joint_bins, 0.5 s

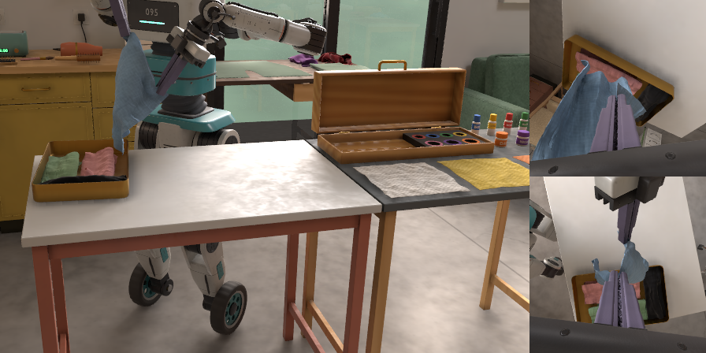R joints 120 -13 -91 41 -52 99 -54, 445 140 405, -11 23 -97, 91 42 0, 2. L joints 64 78 -50 124 103 -74 -151, 414 230 252, 27 -47 -84, 33 86 -38, 2. Torso joints 386. Base. Camera 1747 1252 618, -83 -43 -35, -47 88 3

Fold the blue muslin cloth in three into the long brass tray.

128 128 128 128 128 128 128 0 127 129 128 128 128 130 125 44 128 128 128 128
